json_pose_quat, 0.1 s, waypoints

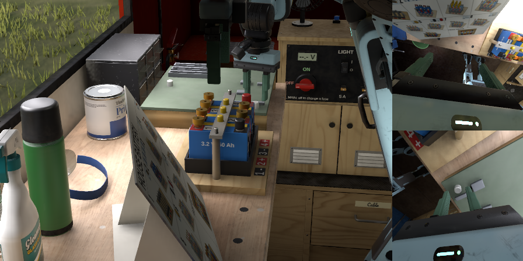R 355 -219 97, 0 0 -100, 96 -27 0, 38. L 375 339 345, 0 0 -100, 0 -100 0, 110. Base. Camera 228 1389 669, 16 -91 -39, -99 -17 -2
{"right": {"position": [0.355, -0.219, 0.097], "rotation": [0.000, -0.798, -0.603, -0.002], "gripper": 0.038}, "left": {"position": [0.375, 0.339, 0.345], "rotation": [0.000, 1.000, 0.000, -0.001], "gripper": 0.110}, "base": [0.000, 0.000, 0.000]}

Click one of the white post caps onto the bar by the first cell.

{"right": {"position": [0.357, -0.219, 0.077], "rotation": [-0.001, -0.797, -0.604, -0.003], "gripper": 0.031}, "left": {"rotation": [0.000, 1.000, 0.000, 0.000]}}
